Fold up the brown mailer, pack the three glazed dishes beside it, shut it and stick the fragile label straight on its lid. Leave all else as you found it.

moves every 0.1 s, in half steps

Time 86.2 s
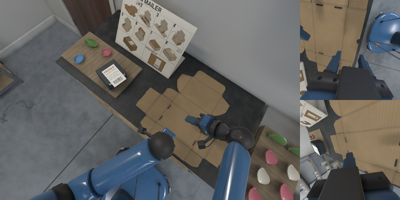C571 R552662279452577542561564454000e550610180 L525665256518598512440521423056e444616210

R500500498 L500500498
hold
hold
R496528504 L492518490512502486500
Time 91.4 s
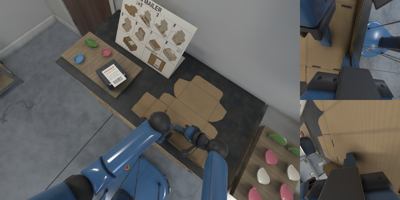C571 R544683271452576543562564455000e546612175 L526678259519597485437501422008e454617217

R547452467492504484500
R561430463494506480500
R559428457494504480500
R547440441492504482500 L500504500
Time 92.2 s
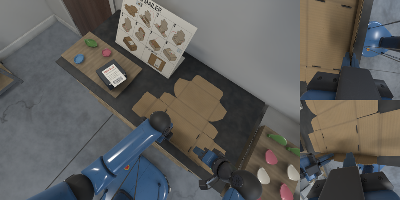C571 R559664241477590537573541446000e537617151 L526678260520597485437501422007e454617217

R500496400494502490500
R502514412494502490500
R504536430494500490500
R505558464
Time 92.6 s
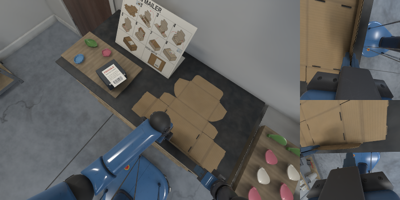C571 R560669224484592534576534444000e529616136 L526678259520597486437501422007e454617217

R508570496 L498508500
R521554525
R533528543
R529510555
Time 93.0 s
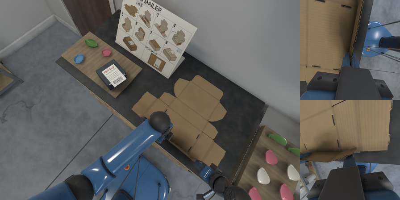C571 R565679230483593534576534444000e532616141 L526678259520597486437501422007e454617217

R517502560
R502500562
R492498564498502500500
R485496560494500500500
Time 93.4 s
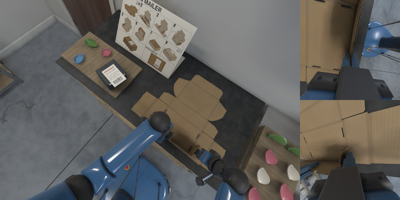C571 R565679243484593533575533443000e538617152 L526678260520597486438501422007e454617217

R477494553488498502500
R461496537482498502500
R446498519480498504500
R440500499482498504500
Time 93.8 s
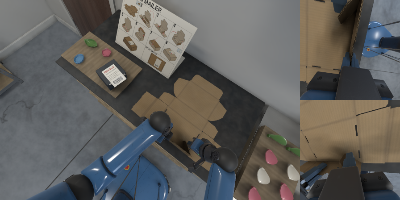C571 R555678250482596519576526440000e541615162 L526678260520597486438501422007e454617217

R442498489488498502500
R464498489494500502500
hold
hold
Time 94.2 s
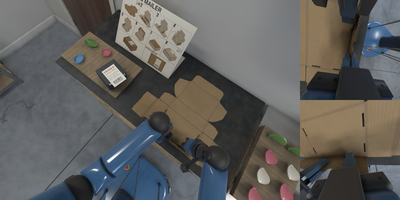C571 R549678248481597515576524439000e540616162 L526679259520597486437501422008e454617216

hold
R530480507506500500500 L502506502
R562458512514500498500 L502504502
R576442500522502497500 L500502500
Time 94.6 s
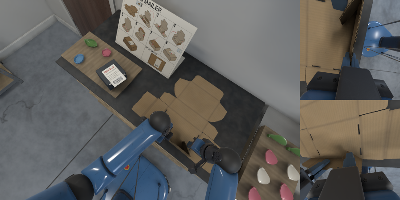C571 R558671249482596523576528441000e541616162 L526678260519597485437501422007e454617217

R576440486524504497500
R580462490518502502500 L500498500498500500500
R586488502512500506500 L498494500496500498500
R590500512508500506500 L498492502494500496500
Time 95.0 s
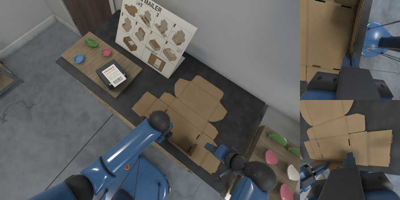C571 R576665248480591535574538444000e543616160 L526678260521597484437501422007e454617217

R588504516508500506500 L498492502494500494500
R586510518508500506500 L500492502494498494500
R584520520506500504500 L500492500494500496500
R577532526 L498492500494500496500
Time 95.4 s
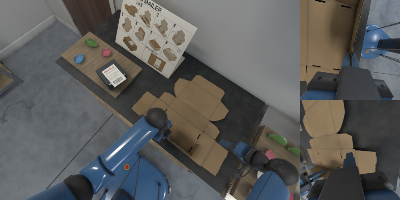C571 R595668253476589539572544447000e554612169 L526676260524595481437500422008e453617216

R565544530 L498492500494500494500
R533550523
R504552512 L500498500
R482544512
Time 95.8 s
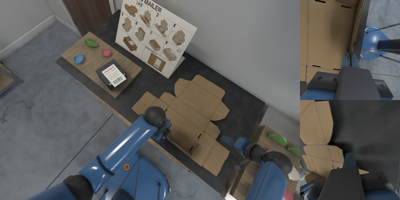C571 R601680257476589539572543446000e563608176 L526675260526594480437500422008e453617216

R472532517
R465518525
R463504529502500502500 L500502500
R467486523506498508500 L502510498502500504500
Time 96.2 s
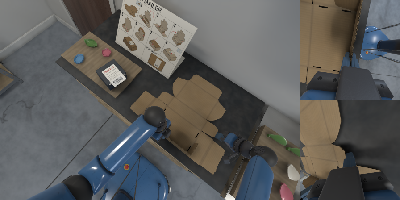C571 R594682262475588540572545447000e561608179 L525675260525595480438500421007e453617216

R472474513508498512500 L504518496506502508500
R474470513508498512500 L506522496508502508500
R476472519506498508500 L504520496508502510500
R471476529500500500500 L502514498
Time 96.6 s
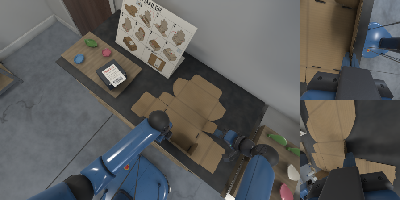C571 R588676266469584544569552450000e560608179 L526679260520597485438501421008e454617217

R467482539492502490500
R465494543486502480500
R465506541483502476500 L500510498
R465518537483502476500
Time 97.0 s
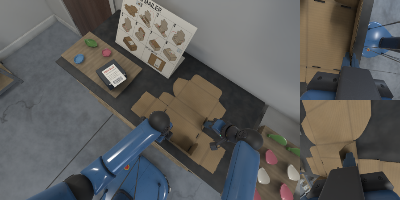C571 R580676275483592534575534444000e555607184 L526679260520597485438501421007e454617217

R467528535485502478500
R473534525488502486500
R484534516
R494522508
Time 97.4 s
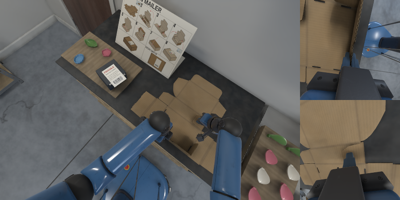C571 R575682280492596528577524441000e552604191 L526679260520597485438501421007e454617217

hold
R500502502
hold
R500496500500496500540
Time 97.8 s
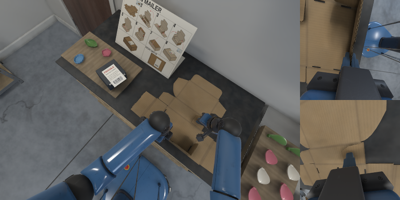C571 R575682280492596528578524441000e553604192 L526679260520597485438501421007e454617217

R496466488500472494540
R493436476502448490540
R487434466502438488540
R477444459502434488537
